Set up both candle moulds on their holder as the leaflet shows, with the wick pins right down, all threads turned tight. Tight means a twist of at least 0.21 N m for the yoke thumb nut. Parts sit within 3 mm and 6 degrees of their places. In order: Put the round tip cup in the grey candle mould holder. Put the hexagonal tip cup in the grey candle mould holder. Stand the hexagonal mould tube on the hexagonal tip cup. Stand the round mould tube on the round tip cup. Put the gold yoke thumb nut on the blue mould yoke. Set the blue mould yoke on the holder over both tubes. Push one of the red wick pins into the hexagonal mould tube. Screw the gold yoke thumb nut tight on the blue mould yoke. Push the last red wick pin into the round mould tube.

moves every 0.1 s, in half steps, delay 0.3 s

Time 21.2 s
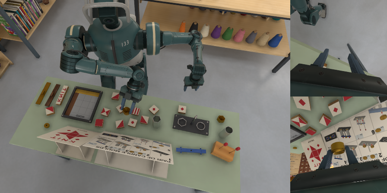C563 R472727342470574440590500456041e420657371 L572765397499600500600501505062e579723471

R499498502 B502506503
L500502500 B503510504
R502498501499500502500 B505514506
B506517508
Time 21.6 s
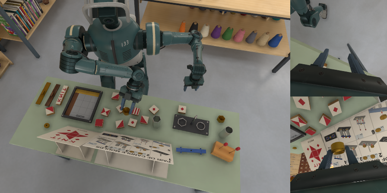C563 R472727342470574440590500456041e420657371 L572765397500600500600501505062e579723471

B507521510
B508525511
B509528513
B510530514
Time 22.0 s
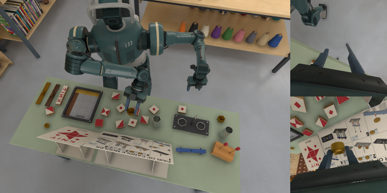C563 R480727341471574439591500458041e427657369 L579765398500600500600500507062e584723471

B511532515
B512535516
B512537517
B513538517
